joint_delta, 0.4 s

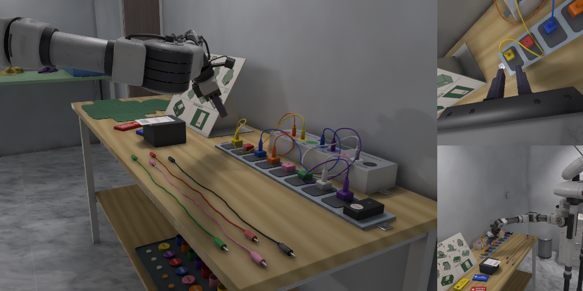R joints 16 80 -87 99 54 -79 89, 782 326 129, 47 19 -86, -5 -97 -24, 22. Torso joints 682. Base. Camera 536 -773 368, 20 93 -30, 98 -21 0

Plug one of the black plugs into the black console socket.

R538471555534591452598500 T498 B500500500
